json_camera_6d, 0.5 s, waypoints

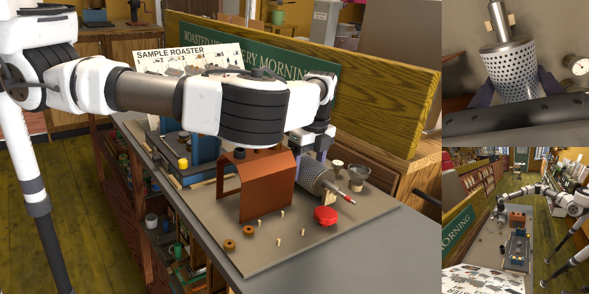R 220 61 849, -2 89 46, 87 -22 45, 74. Base. Camera 494, 2 -89 -46
{"arm": {"position": [0.220, 0.061, 0.849], "rotation": [-0.501, -0.404, 0.765, 0.865, -0.216, 0.452], "gripper": 0.074}, "base": [0.000, 0.000, 0.000]}

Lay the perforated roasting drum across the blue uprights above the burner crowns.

{"arm": {"position": [0.221, 0.020, 0.828], "rotation": [-0.501, -0.404, 0.765, 0.865, -0.215, 0.453], "gripper": 0.064}, "base": [0.000, 0.000, 0.000]}
